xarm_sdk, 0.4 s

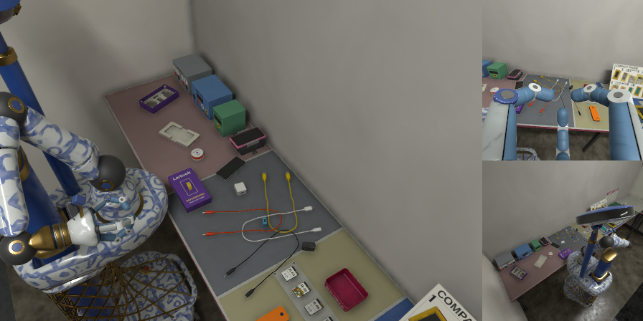R 68 -262 400, 98 -3 -19, -10 -92 -37, 29, tips 0 -23 133, 19 11 133, -19 11 133. Base. Camera 18 -869 1180, 35 59 -73, 86 -51 0
arm.set_servo_cartesian([67.7, -261.7, 400.4, -117.1, -65.6, -66.9])
arm.set_gripper_position(173)
arm.move_thumb(0.0, -23.0, 132.8)
arm.move_index(19.0, 11.3, 132.7)
arm.move_middle(-19.0, 11.3, 132.7)
base.move(0.0, 0.0, 0.0)

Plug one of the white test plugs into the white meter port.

arm.set_servo_cartesian([77.0, -263.8, 395.3, -127.4, -65.3, -56.0])
arm.move_thumb(0.0, -22.4, 132.9)
arm.move_index(18.9, 10.9, 132.3)
arm.move_middle(-18.9, 10.9, 132.3)
base.move(0.2, 0.0, 0.0)
